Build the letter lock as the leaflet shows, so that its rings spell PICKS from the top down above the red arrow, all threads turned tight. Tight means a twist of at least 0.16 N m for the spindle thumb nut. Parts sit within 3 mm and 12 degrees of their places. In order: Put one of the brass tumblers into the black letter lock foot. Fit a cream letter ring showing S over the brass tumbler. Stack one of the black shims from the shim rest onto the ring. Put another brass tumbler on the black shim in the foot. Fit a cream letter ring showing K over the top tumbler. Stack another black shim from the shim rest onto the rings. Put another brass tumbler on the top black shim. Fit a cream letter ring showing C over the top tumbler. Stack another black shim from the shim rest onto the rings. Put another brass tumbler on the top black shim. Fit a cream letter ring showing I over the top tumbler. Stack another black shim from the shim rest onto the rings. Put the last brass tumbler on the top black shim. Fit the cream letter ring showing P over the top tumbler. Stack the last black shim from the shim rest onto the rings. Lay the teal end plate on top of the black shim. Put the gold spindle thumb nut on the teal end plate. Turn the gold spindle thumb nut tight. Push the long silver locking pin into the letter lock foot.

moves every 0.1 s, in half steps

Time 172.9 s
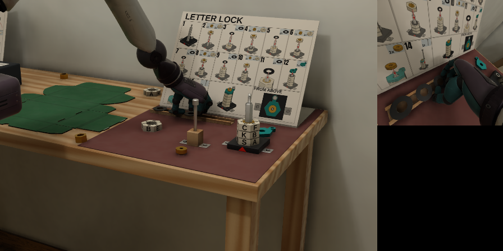C519 R504616612496595531599500514020t517522607i517569608m506544567r490540560l479539554e441493563

Ri502486494m500500497l500501498
R499492497t501512496m500500497r500501498l500501498
R500482494t501511496i502487494m500501498r500501498
R508460484500498500500i502488495l500501499
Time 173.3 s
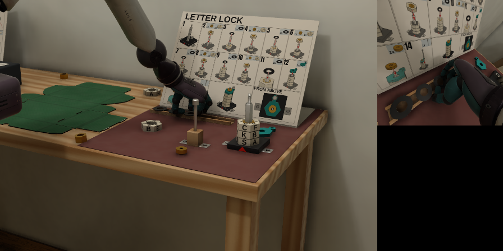C519 R504616611496595531599500514020t517522607i517569608m506544563r490541557l479540552e441492563

R518440468500494500500t501510496r499501499
R532420445500488500500r499501499l500501499
R542410422500482500500i502489495r500502499
R555406403502480501500t500509496
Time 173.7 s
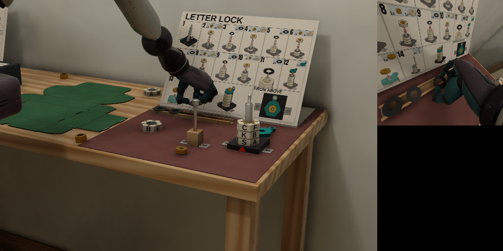C519 R508605605494595530598500519020t517522607i517569608m506545563r490543556l478541551e442486551

R561406392502476501500
R565410387500476500500i502489496
R568414384500474500500
R570420380500474500500
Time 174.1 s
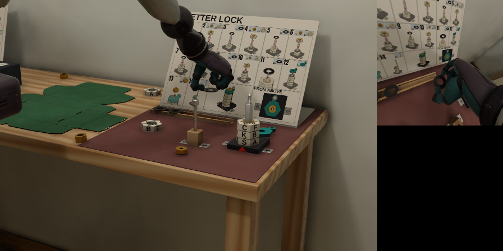C519 R517591588490595529595500531020t517522607i517569609m506545563r490543556l478542551e445483523

R572428375500474500500
R573436371503474499500
R571448370503474499500
R566468379503474499500
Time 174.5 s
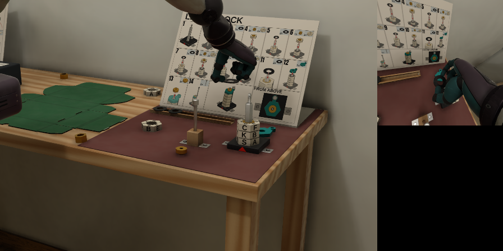C519 R529581569486595528590500544020t517522607i517569609m506545563r490543556l478542551e447489500

R559490393500478500500
R542512424500484500500
R525524454500490500500
R510522478
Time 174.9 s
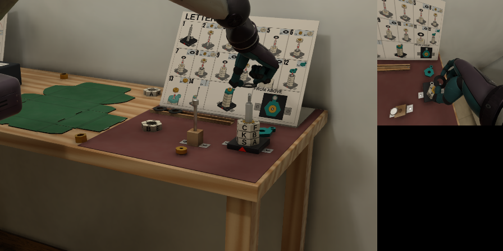C519 R536581555483595526585500553020t517522607i517569609m506545563r490543556l478542551e449498490

R503514491t500508497
hold
hold
Ri501490495
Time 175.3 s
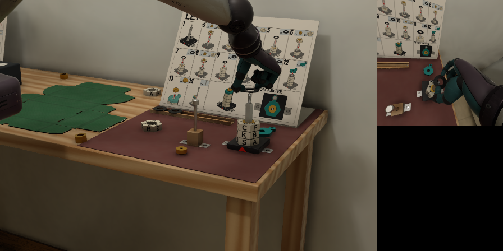C519 R537583553483595526584500554020t517522607i517569609m506545563r490543556l478542551e450500489

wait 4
R497498501i502489495
hold
Rt500509497
hold
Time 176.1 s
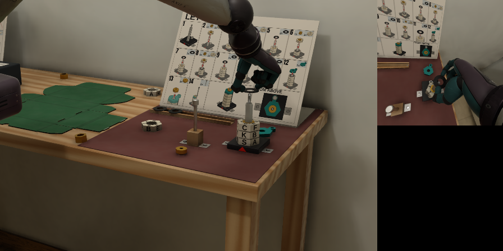C519 R537583553483595526584500554020t517522607i517569608m506545563r490543556l478542551e450500489

hold
R497514501
R497528503
R497540503
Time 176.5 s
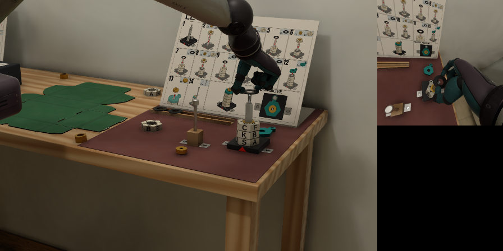C519 R537585554483595526584500554020t516522607i517569608m506545563r490543556l478542551e450501489

R497542501
R497542501
R497544501
R497550501
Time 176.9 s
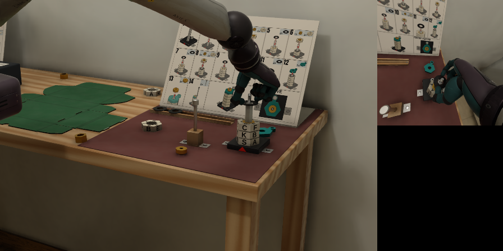C519 R537592554483595526584500554020t517522607i517569608m506545563r490543556l478542551e452505489

R498556499
R498552499
R498540499t500506498i501492497
R497524501t500502499i500497499
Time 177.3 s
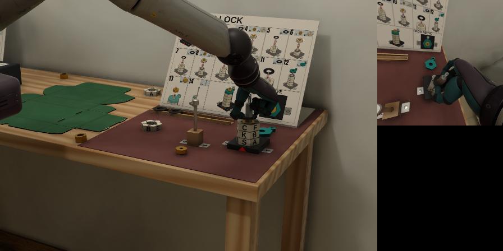C519 R537600554483595526584500554020t517522607i517569608m506545563r490543556l478542551e455509488

Rt500499500i500501500
Rt500496500i500503500
R498500499t499494500i499506500
Rt499497500i499506500m500499505r500498504l500499504
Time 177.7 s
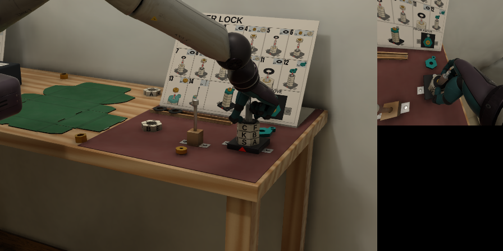C519 R537602554483595526584500554025t516519607i517572608m506545563r490543556l478542551e455510488

Rm500498507l500499503
Rt500501499i500501499m500499507r500498507l501498505
Rm500500506r500499504l500500503
Rr500500504l500500503
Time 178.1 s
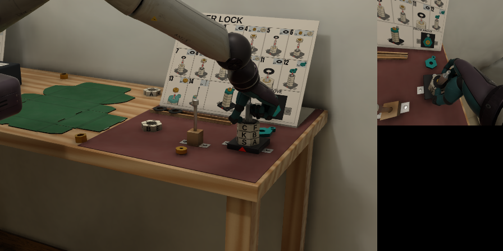C519 R537602554483595526584500554026t516518607i516576608m506543571r490541562l478540556e455510488

Rr500500502l500500502
Rm500500501r500500502
Rm500500501r500500502l500500501
Rl501500501
Rr500499501
R497496501
R497484501l500499501
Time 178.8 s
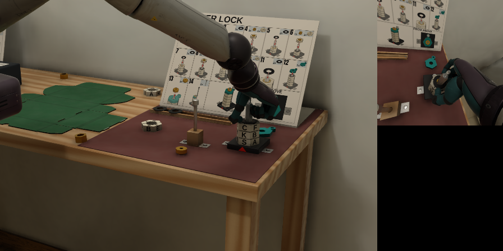C519 R537602554483595526584500554026t516518606i516576607m506543574r490540566l479540559e455510488

R497464501
R498436499
R496410499t501505500i501495500
R492388499500498500500t501506499i501494499m500500499r500500499l500500499
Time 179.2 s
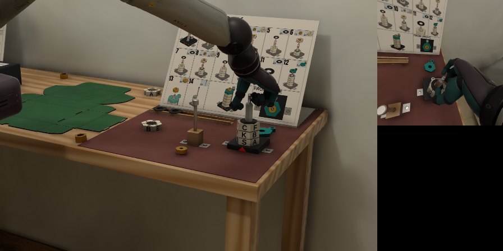C519 R537592554484595526584500554023t516521606i517573607m506543574r490540566l479539559e453506489

R483380500500492500500t501514496i502487495m500500497r500500497l501501498
R459402502502480501500t502520493i503481491l501500497
R435436505502466501500t500497501i500500501m500500501r500500501l500500501
R417472507501456503500i498510505
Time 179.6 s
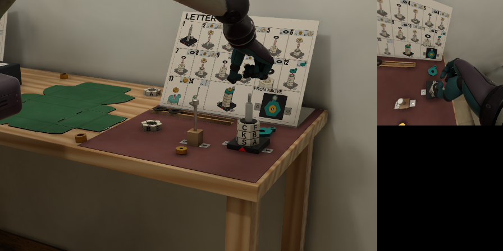C519 R531578554481595525578499563007t517531604i518562604m506543573r491540565l479539558e447497488

R410492509501452503500t499488504
R406504509501450503500
R404510509502450501500m500500501e488518462
R404514509502450501500
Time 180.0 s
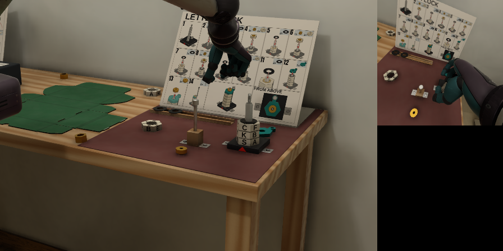C519 R516578556474595519558500581019t517523606i517571607m506543574r490540566l479539559e444498482

R406518509501450503500
R406520509501450503500
R406522509501450503500
R404524509501450503500
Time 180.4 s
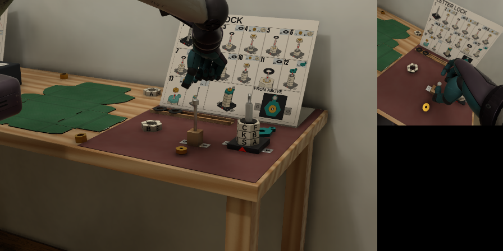C519 R501582557469594511534500594019t517523606i517571607m506543575r490540566l479539559e443500478

R404526509501450503500
R403528510499450502500
R403528510499450502500
R403528510499450502500
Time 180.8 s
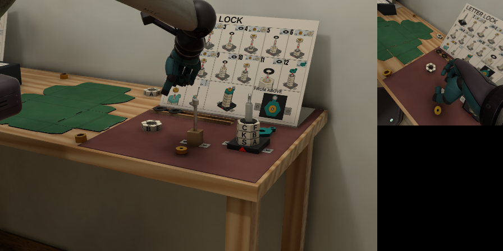C519 R486586558466594503508500600019t517523606i517571607m506543575r490540566l479539559e444502477

R403530510501450503500
R404532509501450503500e515520501
R403532510499450502500e515518505
R401534510499450502500
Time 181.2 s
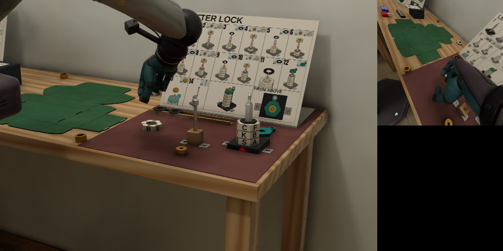C519 R471591559466594493480500598019t517523606i517571607m506543575r490540566l479539559e445505477

R403534510499450502500
R401536510499450504500
R403538510499450502500
R401540510499450502500
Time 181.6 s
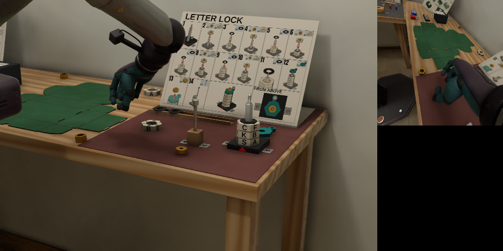C519 R456597561468593484455500589019t517523606i517571607m506543575r490540566l479539559e449507480

R404542509499452502500
R408544508499454502500
R417544507497458501500e532526537
R434542507497466501500e529526531
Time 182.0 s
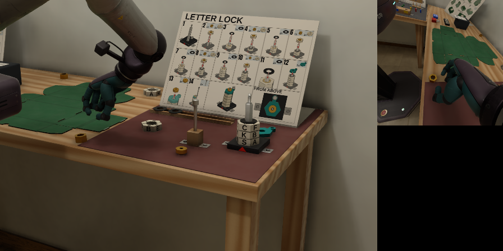C519 R443604562472593476434500575019t517523606i517571607m506543575r490540566l479539559e453510485

R452538504500476500500e523524525
R470526502500486500500
hold
hold
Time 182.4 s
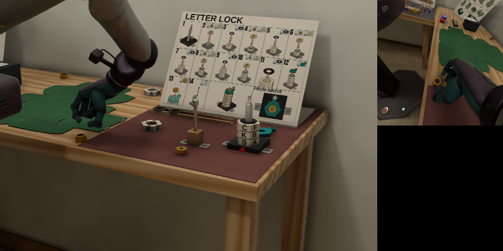C519 R438608562474593473428500570019t517523606i517571607m506543575r490540566l479539559e456512488

hold
hold
R487514502
R477528505
R477538505
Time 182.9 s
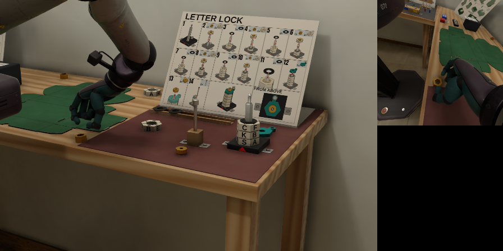C519 R437610562474593473428500569019t517523606i517571607m506543575r490540566l479539559e457513489

R484538503
R493530502
R497520501
R498512499
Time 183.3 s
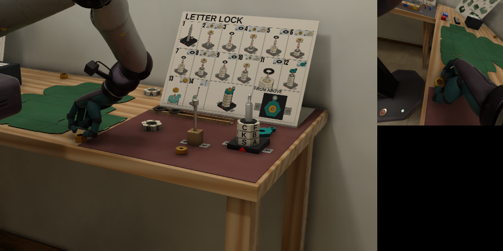C519 R435615563474593473428500569019t517523606i517571607m506543575r490540566l479539559e458516491

R498504499
hold
Rt501505500i501495500
hold
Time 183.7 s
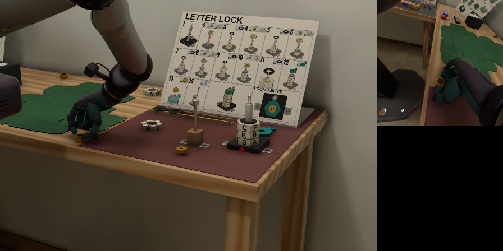C519 R435616563474593473428500569018t517524606i517570608m506543575r490540566l479539559e459517491

Ri500495500
Rt500502500i500496500
hold
Rt500501499i501496499m500500499
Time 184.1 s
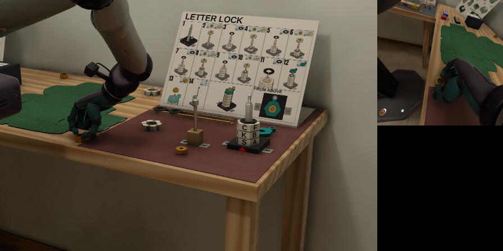C519 R435616563474593473428500569012t518527607i517565608m506543575r490540566l479539559e459517491

Rt500502498i501496498m500500498r500501499l500500499
Rt500505498i501494498m500500497r500501498l500501498
Rt500506498i501493498m500500497r500500497
Rt500506498i501492497m500500497r500500497l501500498
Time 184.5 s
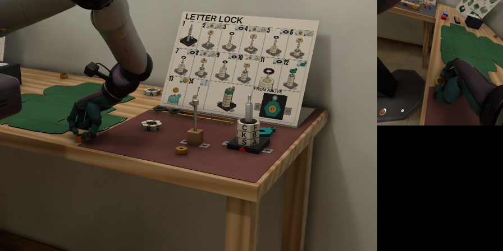C519 R435616563474593473428500569012t518527607i518565608m506543571r490541564l478540558e459517491

Rt500507497l501500498
Rt500508497i501491496m500500498r499501498
Rm500501498r499501498l500501498
Rt501509496i502490495m500501498
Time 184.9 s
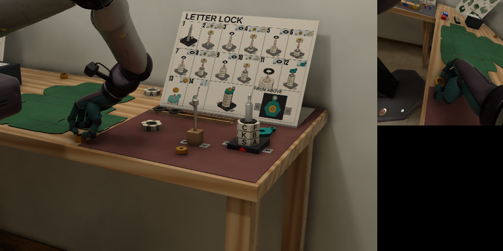C519 R435616563474593473428500569012t518527607i517565608m506544568r490541561l479540555e459517491

R501494498t500510496m500500498r500501498l500501498
R505484498500502500500i502489495m500500497r500501498l500500498
R520466497500508500500t500507497i501492497m500500497r500501497l500501498
R540448495500514500500t500505497i501494497m500500497l500501498
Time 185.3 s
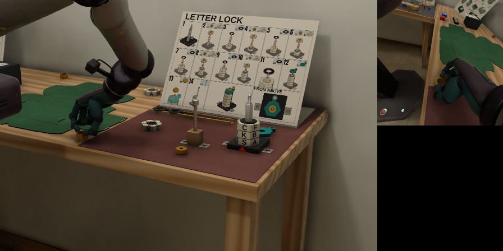C519 R437613563474593474429500571012t518527607i517565608m506544565r490542558l478541553e458515490

R570434493500526500500m500501498r500501498l500501498
R596424491500534500500t500506497i501493497e468472459
R617422488500542500500t500507497i501492496r500501499
R627424488500546500500t501508496i502490495
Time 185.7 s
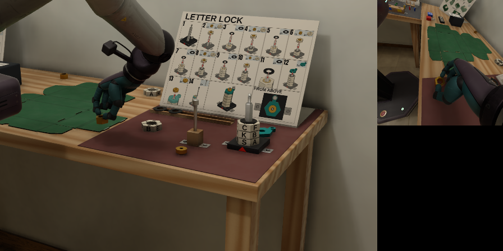C519 R451602561469593479444500583013t518527607i517565608m506545563r490543556l478542551e453511484

R632428485500548500500t501509496i502489495
R634432486500550500500t500511495m500500499
R637436485500550500500i502488494
R639440485500550500500
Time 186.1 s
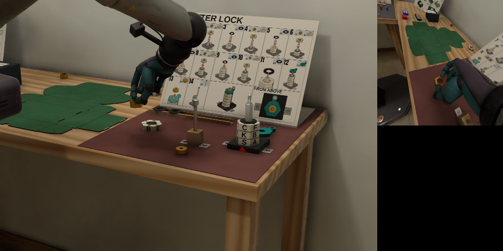C519 R473591559465593488468500595013t518527607i517565608m506545562r490543556l478542551e450508481

R639444485500550500500e503502503
R639446485500550500500e508506507
R639450485500552500500e513512511
R639452485500552500500
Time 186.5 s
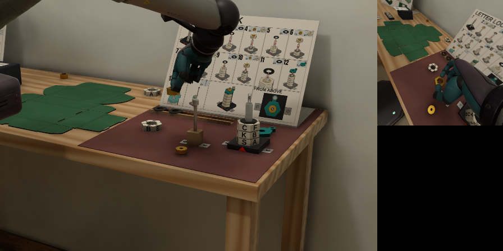C519 R495583557462593498495500600013t518527607i517565608m506545562r490543556l478542551e451508482

R641458486501552498500
R641460486499552497500
R639468485499552497500
R637476485498552499500
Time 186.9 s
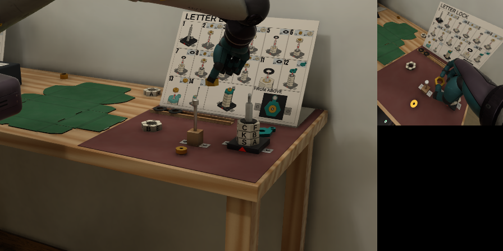C519 R517577555463593509523500597013t518527607i517565608m506545562r490543556l478542551e454510487

R626490485500548500500
R610502488501542498500
R581518492501530498500
R551526495499520497500
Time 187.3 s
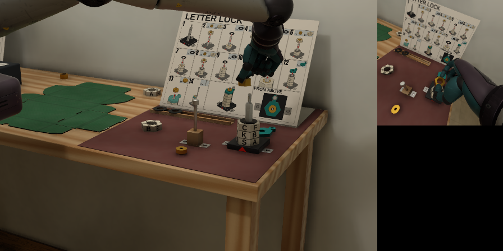C519 R535578554466593516543500590013t518527607i517565608m506545562r490543556l478542551e459516493

R524522498
R509512499t500507496i501492496r500500499
Rt500504498i501494498
hold
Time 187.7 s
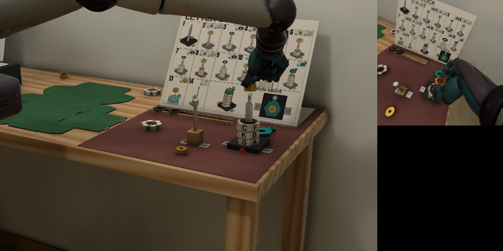C519 R537580554467593517546500589013t518527607i517565608m506545562r490543556l478542551e461518494

R498500499
Ri501494497
R498502499502500501500
R496514499508500501500
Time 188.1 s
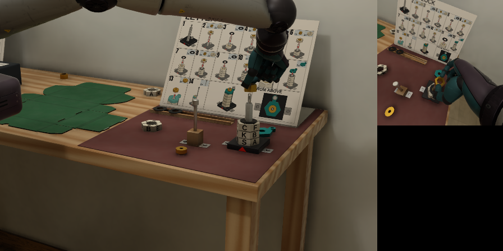C519 R537581554467593517546500589013t518527607i517565608m506545562r490543556l478542551e461518494

R497528497515500501500
R497536497
R497540497
R496536499
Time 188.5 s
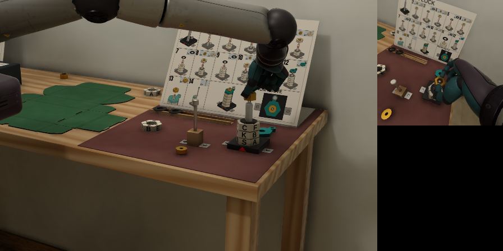C519 R537586553467591523546495589013t518527607i517565608m506545562r490543556l478542551e461523492

R496538501
R497546501
R498554499e509538499
R498552499
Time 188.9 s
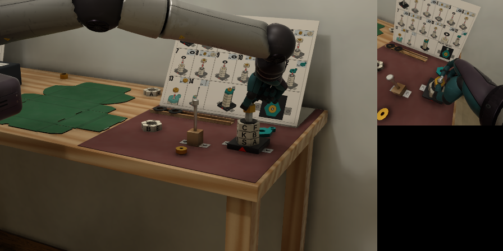C519 R537594554466591523546495589013t518527607i517565608m506545562r490543556l478542551e462527492

R498544499t500503498i501496498
R498526499t500501499i500499499
Rt500499500i500501500
Rt500496501i500503500
